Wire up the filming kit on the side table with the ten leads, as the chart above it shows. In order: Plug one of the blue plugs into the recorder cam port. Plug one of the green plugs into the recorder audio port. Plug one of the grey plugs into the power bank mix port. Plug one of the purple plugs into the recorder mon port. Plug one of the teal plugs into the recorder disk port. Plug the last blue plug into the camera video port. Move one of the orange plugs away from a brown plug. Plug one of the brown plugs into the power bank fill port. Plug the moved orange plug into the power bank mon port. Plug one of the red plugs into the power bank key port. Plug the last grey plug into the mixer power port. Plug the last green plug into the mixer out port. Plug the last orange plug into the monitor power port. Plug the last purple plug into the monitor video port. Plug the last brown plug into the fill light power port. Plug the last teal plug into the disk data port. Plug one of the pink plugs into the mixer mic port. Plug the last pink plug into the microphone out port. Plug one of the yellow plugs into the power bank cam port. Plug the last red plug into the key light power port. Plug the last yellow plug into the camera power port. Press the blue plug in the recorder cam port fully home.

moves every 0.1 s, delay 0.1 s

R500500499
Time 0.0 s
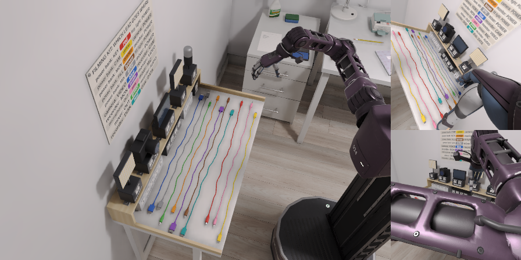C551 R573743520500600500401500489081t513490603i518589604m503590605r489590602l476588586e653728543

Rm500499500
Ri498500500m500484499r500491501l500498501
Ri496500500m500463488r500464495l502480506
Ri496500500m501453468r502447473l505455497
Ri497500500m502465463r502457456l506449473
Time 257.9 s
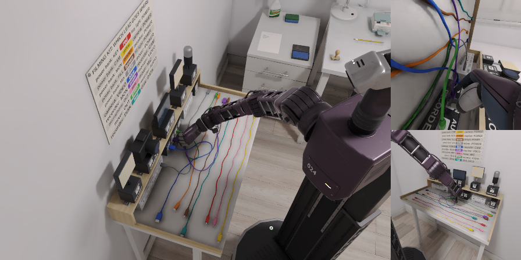C551 R481805484421556525469498405005t514528604i514553606m506538552r491536546l481535542e560732471

R492499502i507464479
R492499502
hold
hold
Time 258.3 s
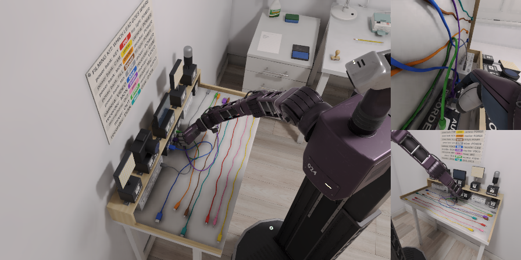C551 R481805484421556525469499405005t515528604i513554605m506538552r491536546l481535542e560732471

R495499500
R497499499
R499500499500500500500
R501500498
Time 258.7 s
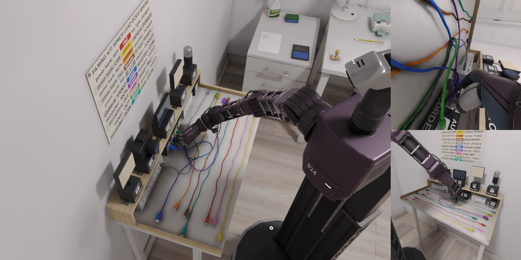C551 R481805484421556525469499405005t515528604i513554605m506538552r491536546l481535542e561732472

hold
hold
hold
Rt501519493i504479492
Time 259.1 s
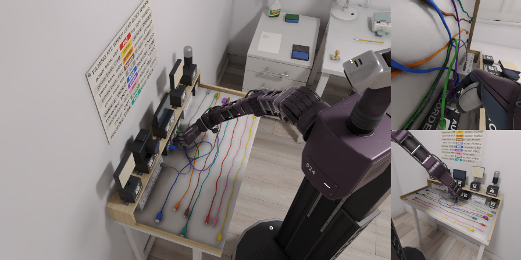C551 R482806484421556525469499405005t514528604i513554605m506538552r491536546l481535542e562732472

Rt501500500i500499500
Rt500498500i499502500
Rt500497500i499504500
Rt499494499i499505499m500499502r500500501l500500501
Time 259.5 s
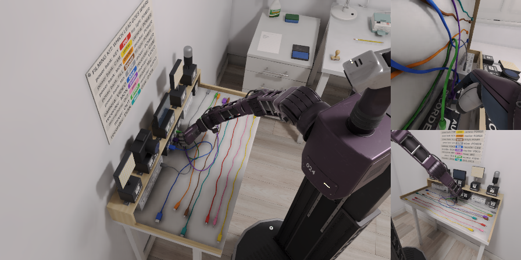C551 R481806484421556525469499405009t514525605i513557606m506538552r491536546l481535542e562732472

Rt499493499i500505499m500499506r500499503l501498504
Rt499496500i500501500m500498506r500498506l500499503
Ri500499500m499499506r500499504l501498504
Ri500498500m499500504l500500503
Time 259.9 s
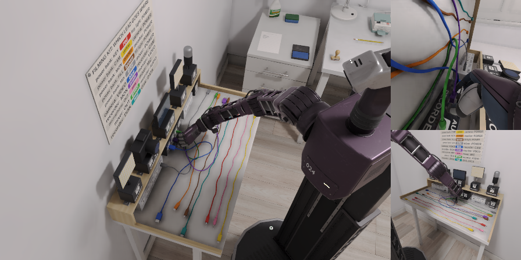C551 R481806484421556525469499405016t513519604i513560605m506536559r492534551l482534546e562732472

Rt500501500m500501503r500500502
R502499498i500499500l500500501
R504500497500500499500r500500502l500500501
R506500496m500500501r500500502
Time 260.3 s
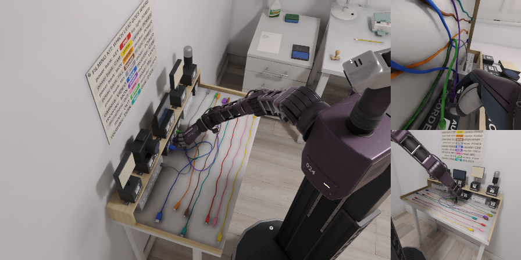C551 R482806484421556525469499405015t513520604i513559605m506536562r492534553l482534548e563732472

R506500496500500499500
R506500496l501500501
R506500497501500499500r500500501
R505499497
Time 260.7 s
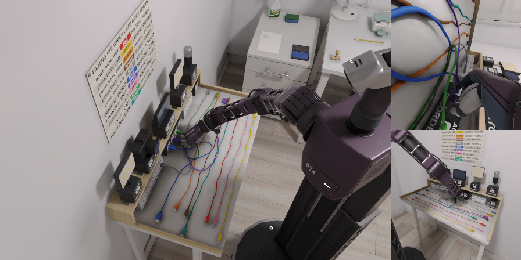C551 R485806482422557525469499405015t513520604i513558605m506536562r492534555l482534549e565731473

Rl500499501
Rt499500500
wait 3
R499499498
R498498498
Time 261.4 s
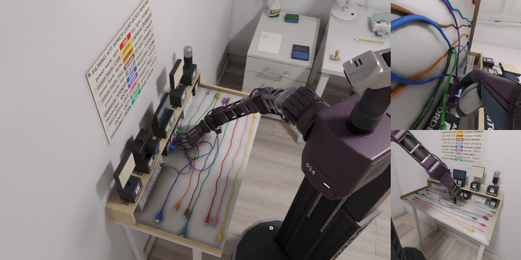C551 R485806482422557526469500405015t512520604i513558605m506536562r492534556l482533550e566731474

R497497498
hold
R499498499
hold
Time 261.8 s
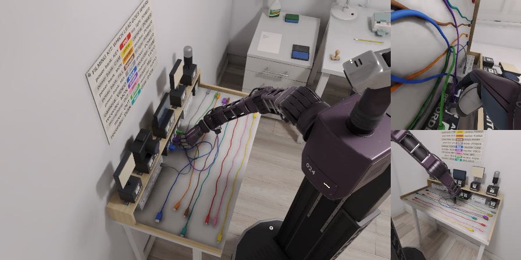C551 R484805482422557526469500405015t512520604i513558605m506536562r492534556l482533550e566730474

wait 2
Rt500504500i500496500
hold
Rt500504500i500495500
Rt500504500i500495500
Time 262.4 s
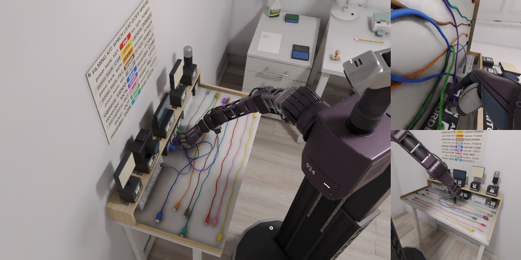C551 R484805482422557526469500405010t513523604i513555605m506536562r492534556l482533550e566730474

Ri500495500
Rt500504500i500495500
Rt500504500i501495500
Rt500504500i501495500
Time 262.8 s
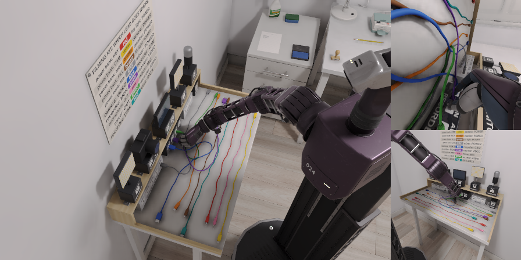C551 R484805482422557526469500405003t513527604i513550606m506536562r492534556l482533550e566730474

Rt500503499i501495498
Rt501509497i502490496m500500498r500500498l501500498
Rt501512495i502488494m500500497
Rt500510497i501490496r500500497l501500498
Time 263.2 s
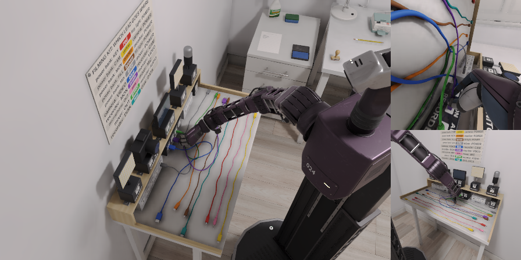C551 R485805482422557526469500405000t513529604i514547605m506536561r492534555l482533549e566730474

Rm500500497l501500498
Rt501511496m500500497r500500498
Rt501510497r500500498l500500498
Rm500500497r500500498l500500498
Rt501511496i502489495r500500498l500500498
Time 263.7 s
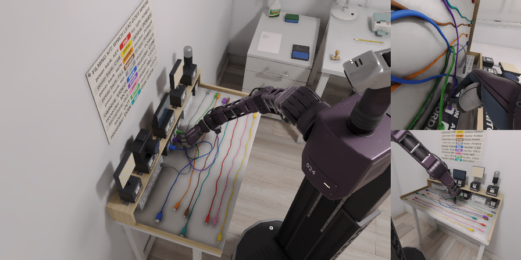C551 R485805482422557526469500405000t513529604i513547605m506537556r492534551l482533546e566730474

Rt501509497i502490496m500500497r500500498l500500498
Rr500500498
Rm500501498r500501498l500501499
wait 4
Rr500501499l500501499
hold
hold
Rl501498502
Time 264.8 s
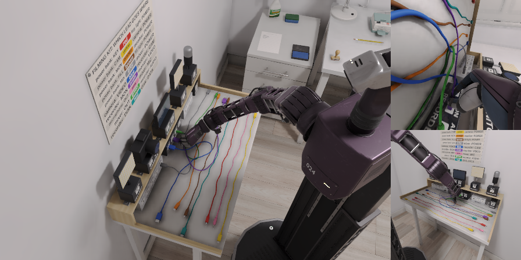C551 R484805482422557526469500405001t513529604i514547605m506538553r492535547l483533545e566730474

hold
hold
Rl501499501
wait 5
R498500499500499499500
R497500500500498499500
R496499501500498500500
R494499502500498501500
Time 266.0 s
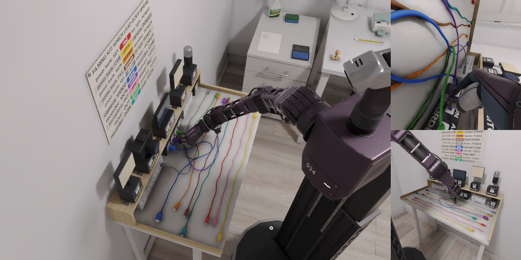C551 R484805482422558525470500405001t514529604i514547605m506538553r492535547l483532545e565730474

hold
Rl500500501
hold
R495499501500500500500
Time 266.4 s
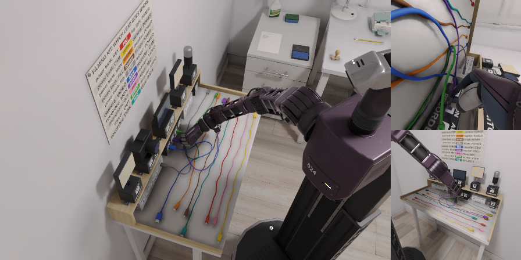C551 R484805483421558523472500404001t515529604i514547605m506538553r492535547l483532546e563730474

hold
hold
R494499500501499500500
R493498500502498500500
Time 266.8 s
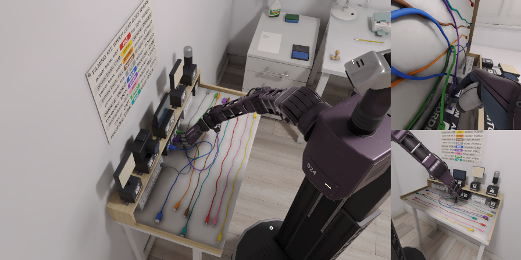C551 R484805483422558522473500404001t515529604i514547605m506538553r492535547l483532546e563730474

R492498501502498500500
R491498501502498500500
hold
hold
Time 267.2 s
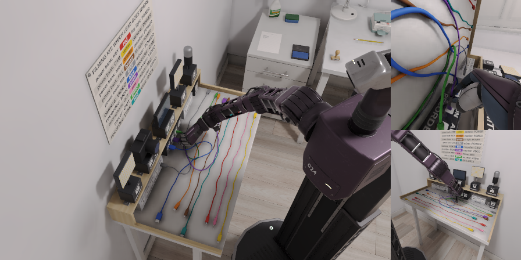C551 R484805483421558521475502403001t516529604i514547605m506538553r492535547l483532546e562730474

hold
R491498501501498501500
R490498501501496500500
R489497502502496500500
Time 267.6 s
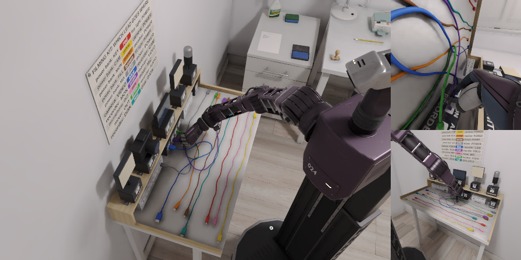C551 R484805483421558520478503403001t517529604i514548605m506538553r492535547l483532546e561729474

R488497502502496500500
hold
R491498500
hold
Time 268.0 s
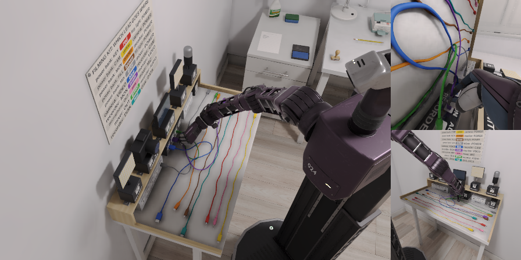C551 R483805483421559518481505402000t518530604i514548605m506538553r492535547l483532546e558729474

hold
R494500499t498504499i500494498
R497500499t500499500i500499500
R499501498500500500500t500498500i500502500
R501501498t500495500i500505500
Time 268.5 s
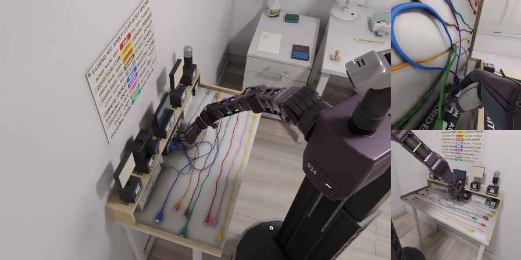C551 R483805483421558518481505402001t518530604i514548605m506538553r492535547l483532546e559729474

R504498498t500495500i500506500
R506493497
R512484495t499498500i500503500m500499503r500500501l500500501
R516475491500501499500t497498501i499503500m500499506r500499503l500500503
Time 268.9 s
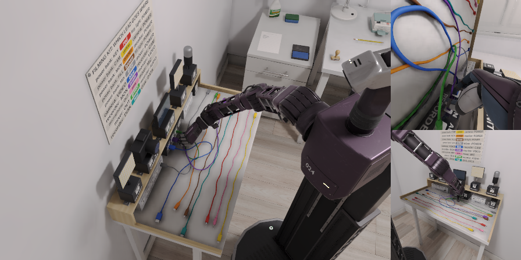C551 R484804483421559518481505402008t518525603i514554605m506538553r492535547l483532546e564726478

R518472481498508493500t496498501m500499506
R516473470495516486500m500500505r500499505
R510482459492521482500t498499500m500500504l500501502
R504492454491522481500m500500502r500500504l500501501
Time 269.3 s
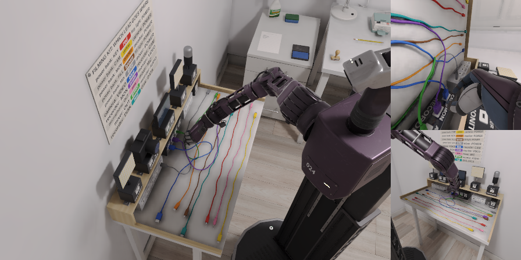C551 R492793475433569527467504406011t514523604i513556605m506536560r492534552l482532549e574712487

R501498455489523480500m499500502
R500499460487524481500t499500500
R500499463486524482500i499500500
R500499465485524483500
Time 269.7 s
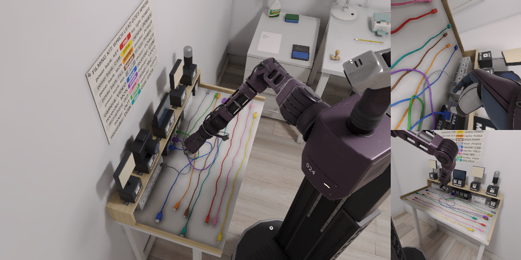C551 R494793458465588531439503421011t513522604i513556605m505536562r492534555l482533550e565710488

R500499466483524485500
R500499467482524486500
R501500468480524488500
R501500468479524490500
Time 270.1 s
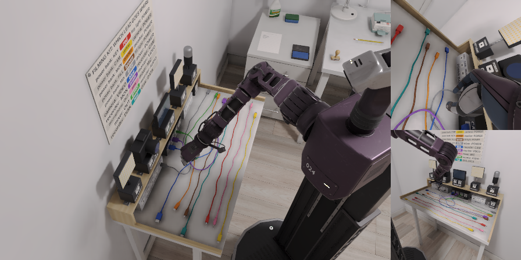C551 R495793444493599515416503446011t513522604i513557605m505536563r492534555l482533550e562715484

R501501469479524492500
R501502469479524493500
R502504468478524495500
R503506467477525497500
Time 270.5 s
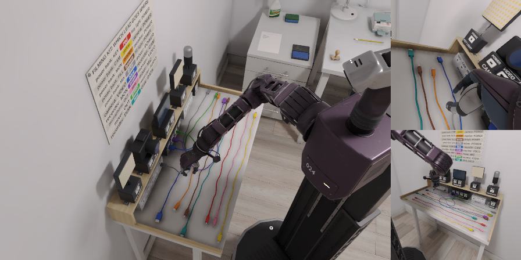C551 R496794430505599485403502477011t513522604i513557605m505536563r492534555l482533550e568727477

R504509466477524500500
R505512464478524501500
R505516460478524503500
R503518457479523505500
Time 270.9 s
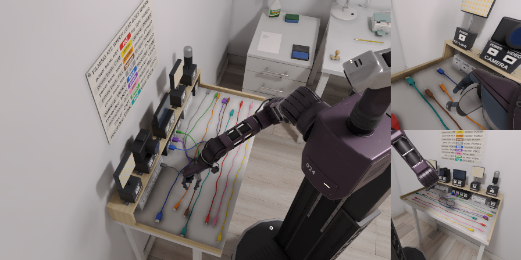C551 R497798415496588453401501511011t513522604i513557605m505536563r492534555l482533550e583744459

R500517459485518505500
R497515464491511503500
R496511475495505501500
R496506485498502501500
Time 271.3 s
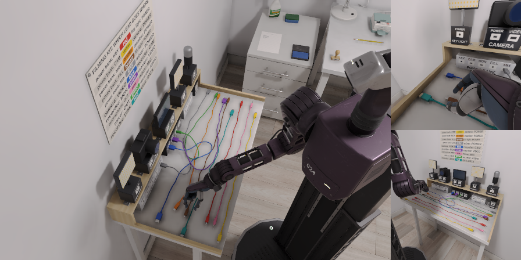C551 R497803401480578440405500532011t513522604i513557605m505536563r492534555l482533550e589751441

R498502494
hold
hold
R500500499
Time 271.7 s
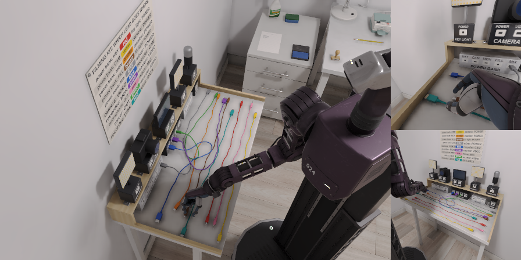C551 R496805397478576439406500534011t513522604i513557605m505536563r492534555l482533550e588752436

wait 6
R501500500
hold
hold
hold
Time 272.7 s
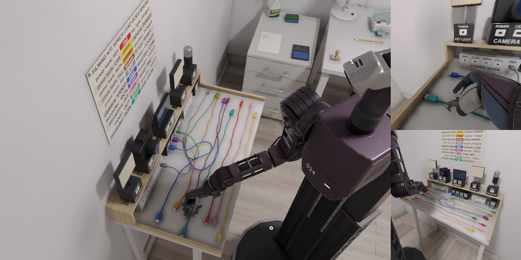C551 R496805397478576439406500534011t513522604i513557605m505536563r492534555l482533550e588752436

R497501490500502499500
R493503480500505499500
R489507470500508499500e495507455
R489511467500510499500e493505453
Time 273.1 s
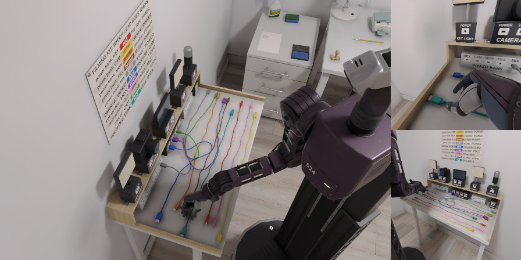C551 R493807391475576440408501539011t513522604i513557605m505536563r492534555l482533550e588754426

R493513476500507499500e492503468
R497513490500504500500e494502486
R499512499e495501498
R500509500e496500501
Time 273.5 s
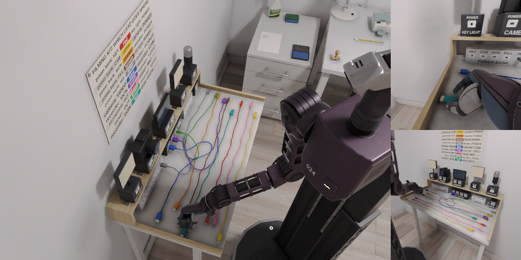C551 R491812385471576442411502546011t513522604i513557605m505536563r492534555l482533550e585755418

R501505499e497500502
Re499500501
hold
hold
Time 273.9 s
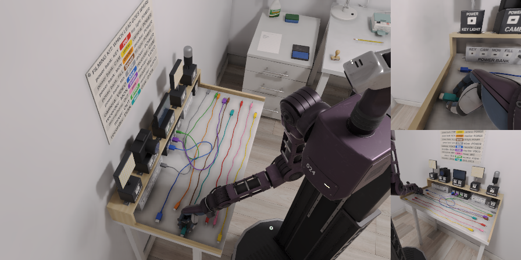C551 R491813385471576442411502546011t513522604i513557605m505536563r492534555l482533550e584755418

R500501500
hold
R500501499
hold
hold
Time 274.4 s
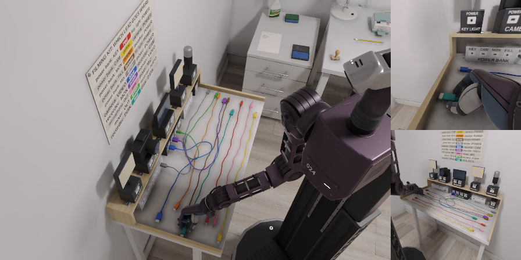C551 R491813385471576442411501546011t513523604i513556605m505536563r492534555l482533550e584755418

Rt500504500i500496500e499500504
R501501499501500500500
Rt500504500i500496500
Rt500504500i501495500
